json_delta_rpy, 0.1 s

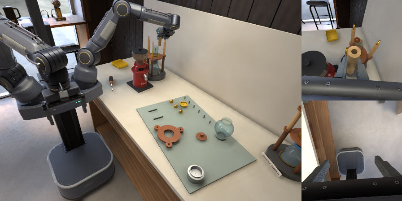R 511 -57 318, 0 0 -100, 0 -100 0, 110. L 118 706 379, -75 19 -63, 24 97 0, 19. Base. Camera 1094 -131 781, -62 50 -60, 60 80 4

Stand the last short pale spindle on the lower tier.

{"left": {"position": {"x": -22.1, "y": 0.7, "z": 6.3}, "rotation": {"roll": -0.1, "pitch": 0.4, "yaw": 3.6}, "grip": 0.00}}
